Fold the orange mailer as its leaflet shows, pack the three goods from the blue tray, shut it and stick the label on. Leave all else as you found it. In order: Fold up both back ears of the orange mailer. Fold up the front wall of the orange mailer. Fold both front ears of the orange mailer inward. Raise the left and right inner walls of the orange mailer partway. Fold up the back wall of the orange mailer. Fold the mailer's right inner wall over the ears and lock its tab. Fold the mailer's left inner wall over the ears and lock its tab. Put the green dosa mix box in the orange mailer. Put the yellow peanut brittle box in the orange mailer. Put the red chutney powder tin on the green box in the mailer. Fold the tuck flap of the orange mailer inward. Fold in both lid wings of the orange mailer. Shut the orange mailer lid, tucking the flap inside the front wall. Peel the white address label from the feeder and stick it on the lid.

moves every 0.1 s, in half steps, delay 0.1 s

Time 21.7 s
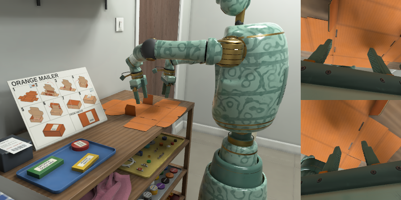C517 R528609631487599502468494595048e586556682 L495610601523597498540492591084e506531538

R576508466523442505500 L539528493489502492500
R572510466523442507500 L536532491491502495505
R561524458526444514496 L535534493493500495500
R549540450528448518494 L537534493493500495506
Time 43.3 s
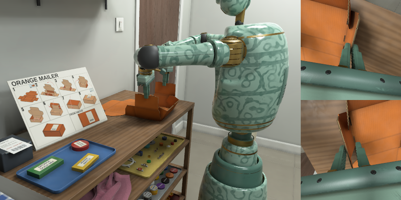C517 R527596643493598483463481409027e589531691 L501597575507598518463519409022e504533497

R524496556477500509500 L476494444523500491500
R522468548487500504500 L482470453513500496500
R512468526 L490470472
L497488490
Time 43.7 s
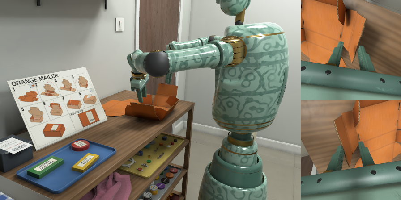C517 R531594654488594468465466413035e605535698 L496595564512594532465535413035e511535479

R500500500500500500500
hold
R498498500500506500500 L502500500498498498507
R484498502503534492500 L508498511497480493500
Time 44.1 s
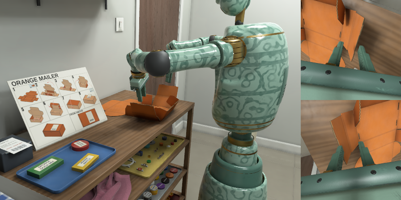C517 R531594655487594468465466413035e606535699 L496595563513594532465534413035e511535478

R467500505508566485500 L513496524494460487512
R458500508509582479500 L516496531492448483500
R456498508509586481500 L516494531492446483506
R458496508509586481500e443466474 L518494529492446483500
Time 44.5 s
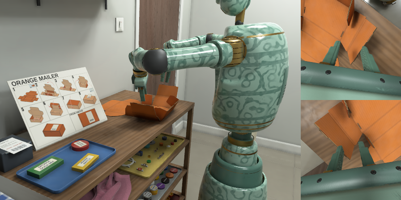C517 R525594656486597479426475437035e600532697 L498594568512594531494532406055e510534481

R459496506511586481500e442462469 L518494531492446483506
R461496507509584481500e437464463 L518498533492448483500
R461498507509586481500 L521500539492448483505
R463496507509586481500 L525506552492448485500
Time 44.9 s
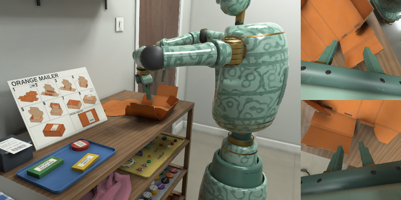C517 R516593657491599493401490491035e588525690 L502594575512594531534525409066e507532487

R463498503509586481500 L531514567492448485504e480490568
R468510497502586484500 L534520576494448483500
R471524490498586488500 L533520577494448483505
R476532484493588489500 L536520576492448483500
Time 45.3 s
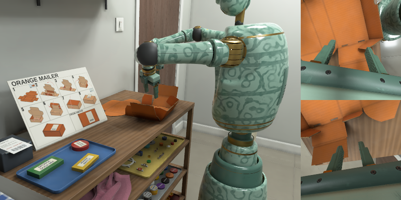C517 R509595657502600498414502550035e576521680 L508597589512595530567515427075e503530500

R476532484493588491503e469514465 L536520574492450485504
R476532484493586491500e471516466 L532522571494452485500
R474532484493586491500 L529530565496456487500
R474532484493586491500e478536473 L520550545497474492500
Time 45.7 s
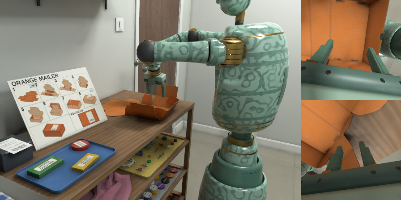C517 R504602654506599490460511591038e569525673 L514602604512595529589503455079e502531518

R474534484495588491500e481542475 L512570528
R472534484493588491500e484544473 L508582517
R474530484493580491500e488540474 L506578513502500500500
R483518490497552495500e492526485 L505550507
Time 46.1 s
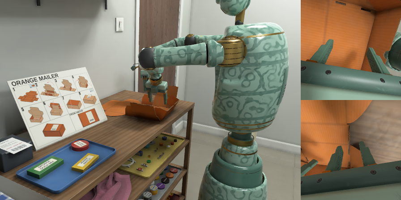C517 R498609650505598482522517596038e565533666 L517616610512595528593500462079e504539527

hold
hold
hold
hold
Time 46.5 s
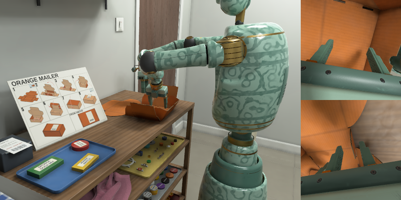C517 R496610649503598480537517591038e564536664 L517621611512595529593500462079e505543528

R502500500500500500500
R502502500504500499500 L502504502
R500504498511498495500 L501514504500498500500
R501514494513498494496 L501524504
R503528492 L502530502
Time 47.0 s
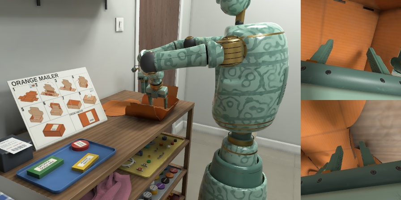C517 R496611649505599484537513592038e563536663 L517622612512595529593500463079e505544529

R505538495504500499496 L502532502
R505542497 L502534502
R503530496500500500485 L500526500
R501514496 L500516498
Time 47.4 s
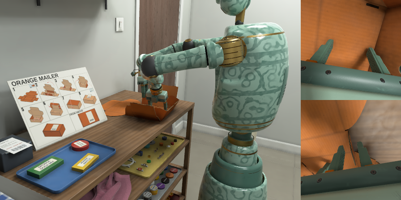C517 R497618648507599488537509593030e562540659 L517629612512595529593500463079e506548530

R500502500500500502485 L500516498
L500518498
R507494497500498500500 L500520498
R517484492502496498500
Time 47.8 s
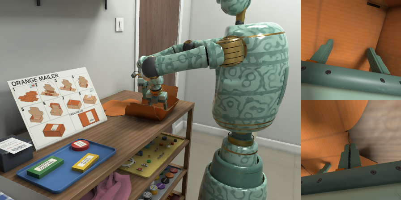C517 R497620648506599487537510593002e562541659 L517629612512595529593500463078e507549530

R528474486506494501500
R533472482511496508500
R533476484514496516500e524438546
R529480484515498524500
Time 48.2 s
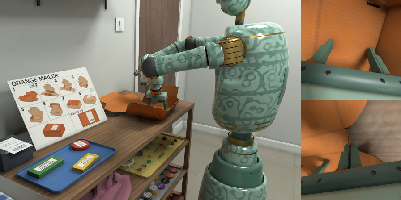C517 R501617646501600494536505593003e565535667 L517629612512595529593500462078e507549530

R528484486516498529500
R527486484516500531500e526464530
R527490484516500531500e524484528
R527492484514500530500e524504528
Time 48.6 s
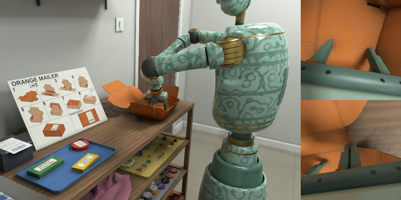C517 R505615645478597507536501593002e570524674 L518629612513595529592500462078e506549530

R527496484514498530500e523518525
R527498484514498530500
R529502482514498530500
R535508481511498524500
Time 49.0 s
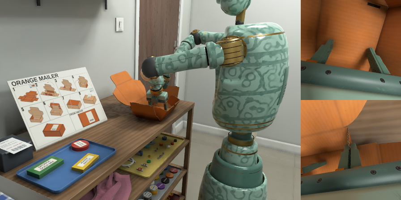C517 R509614643454587519538500593002e575527679 L518629612512595529592500462078e507549530

R540516477506496513500
R542526476e513540510
R538528477e515538510
hold
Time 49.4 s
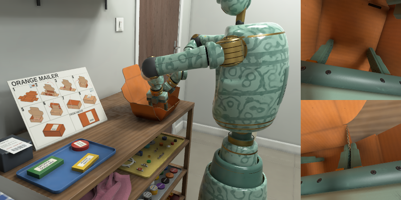C517 R515616640440576525539500592003e577534681 L518629612512595529592500462078e507549530

hold
hold
L494490497
L493458495498496502506
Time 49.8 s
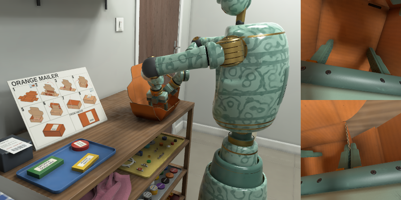C517 R518617640441577525538500592002e578537682 L518629612512595529592500462078e507549530

L490422482497498504500
L489406464495500505509e480424467
L483406449493500505500
L480418439491500507509
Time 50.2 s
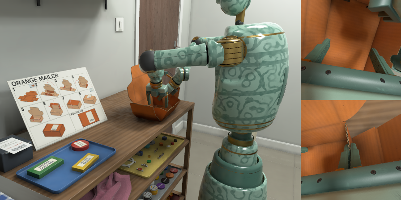C517 R518617639442578523537500593002e578537682 L516616608510596528593501463092e504539526

L478446424491502507500
L476478410491502507509
L474494401491502507500
L475498406491502507500
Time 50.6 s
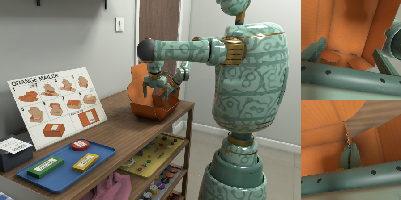C517 R518617639442578523537500593002e578537682 L512604594505597522593504462110e502529513

L484498439493500503500
hold
hold
hold
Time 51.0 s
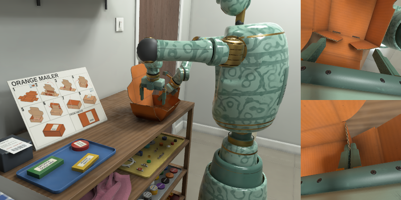C517 R518617639442578523537500593002e578537682 L509604581502598519592505462110e503527503

hold
L505510497500502502500
L509522495501502504500
L509528495503502508500
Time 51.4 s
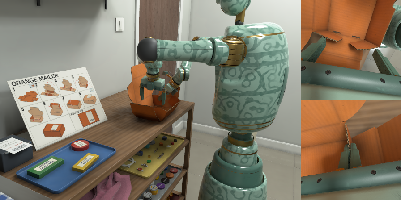C517 R518617639442578523537500593002e578537682 L509605581502598518592505461110e503527503

L504526499505500511500
L495520503505496511500
L489514508505494509497
L482508514504492503500
